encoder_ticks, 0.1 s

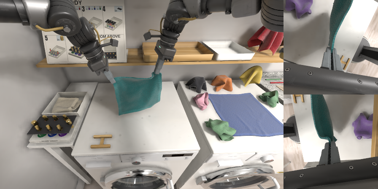R joints 129 7 -134 70 -48 56 -113, 619 -101 275, -3 24 -97, 99 12 0, 3. L joints 127 20 -120 90 -50 37 -88, 579 103 257, 6 -33 -94, -98 -19 1, 3. Torso joints 703. Base. Head -3 41. Camera 134 -4 557, 75 -4 -66, -5 -100 0
3515,2123,524,2849,1505,2690,762,3,3496,2273,677,3076,1484,2470,1043,3,703,0,0,2048,2014,2518

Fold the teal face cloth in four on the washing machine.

3511,2114,510,2836,1519,2706,729,1,3503,2267,668,3076,1473,2468,1041,1,703,0,0,2048,2015,2517
